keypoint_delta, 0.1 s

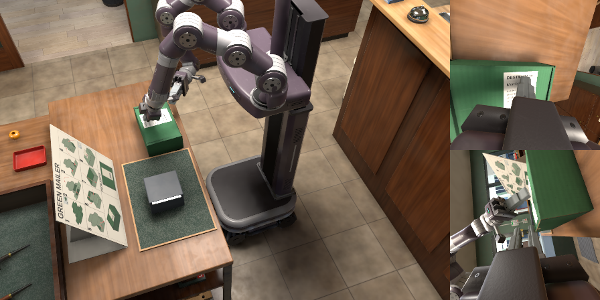R -213 1165 1205, -30 0 -95, 1 100 0, 16. L -307 1178 1114, -35 89 30, -24 -39 89, 0. Base. Camera 1270, 0 78 63, 100 0 0

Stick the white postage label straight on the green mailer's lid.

R495481537502487500502513500 L508493503500500499500500499 B500500500
